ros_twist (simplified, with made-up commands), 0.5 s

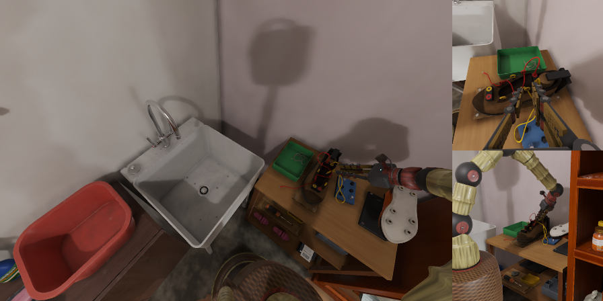R 666 40 165, 19 63 -75, 98 -18 9, 21. Base. Head 39 54. Camera 36 236 842, 46 37 -81, 62 -78 0

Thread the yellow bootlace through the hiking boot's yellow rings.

twist: {linear: {x: -0.006, y: 0.042, z: 0.016}, angular: {x: -0.90, y: -0.24, z: 0.01}}
gripper: {position: 0.021}
cmd_vel: {linear: {x: 0.000, y: 0.000}, angular: {z: 0.000}}
head: {pan: 0.00, tilt: 0.00}
